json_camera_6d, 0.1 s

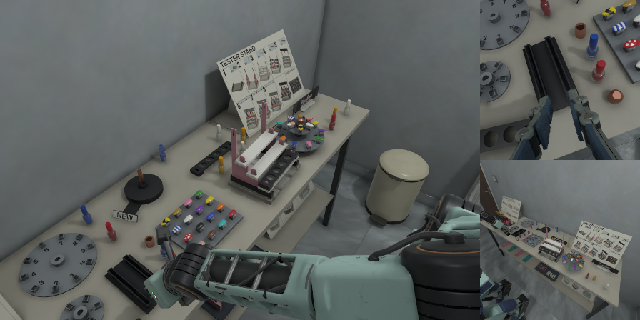R -179 273 765, -40 37 84, 70 -46 54, 25. Base. Camera 796, 0 -76 -65
{"arm": {"position": [-0.179, 0.273, 0.765], "rotation": [-0.586, -0.807, 0.070, 0.703, -0.464, 0.539], "gripper": 0.025}, "base": [0.000, 0.000, 0.000]}

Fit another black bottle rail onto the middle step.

{"arm": {"position": [-0.207, 0.309, 0.739], "rotation": [-0.586, -0.807, 0.068, 0.700, -0.463, 0.544], "gripper": 0.025}, "base": [0.000, 0.000, 0.000]}
